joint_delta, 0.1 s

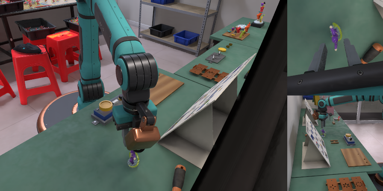R joints 47 9 96 0 74 1, 524 -506 109, 0 0 -100, 75 67 0, 36. Camera 668 -917 570, -24 79 -57, 94 33 6

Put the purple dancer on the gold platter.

R500501502500496498500
